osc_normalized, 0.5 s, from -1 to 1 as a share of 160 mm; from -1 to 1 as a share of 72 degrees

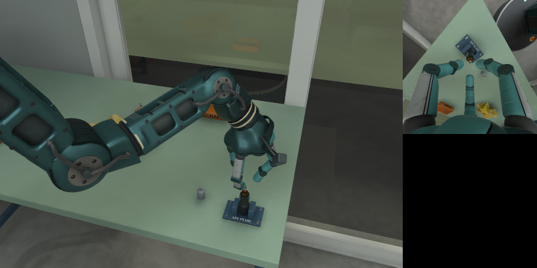R 457 -267 125, 0 0 -100, -42 91 0, 30, tips 0 -23 152, 20 11 153, -21 12 152. Base. Camera -105 -427 708, 71 33 -62, 41 -91 -3

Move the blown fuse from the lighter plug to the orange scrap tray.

[0.002, 0.000, -0.136, 0.000, 0.000, 0.000, 0.74, 0.000, 0.022, 0.000, -0.039, -0.021, 0.001, 0.025, -0.013, 0.000, 0.000, 0.000, 0.000]
